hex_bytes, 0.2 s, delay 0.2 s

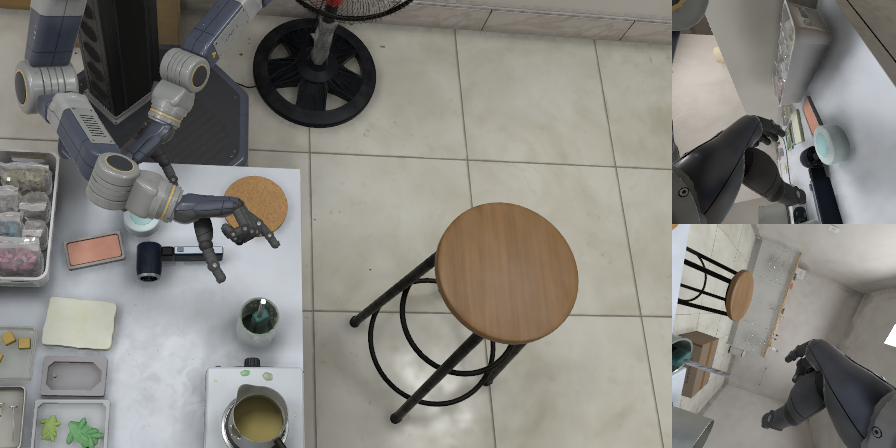R 65 1270 458, 58 31 -75, 81 -10 58, 59, tips 15 -4 124, 15 97 125, 6 43 74, -10 40 66, -22 39 60. L -109 1457 636, 26 63 -73, 90 11 42, 86, tips 15 4 124, 21 -97 126, 4 -97 125, -12 -98 122, -28 -98 106. Camera 1560, 15 91 38, 99 -16 0

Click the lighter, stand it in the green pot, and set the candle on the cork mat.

8008008008008008006248008008008008008008008008008008008008008008008937C98768637B98DA1A3800800800800800800800800800800800800800800800
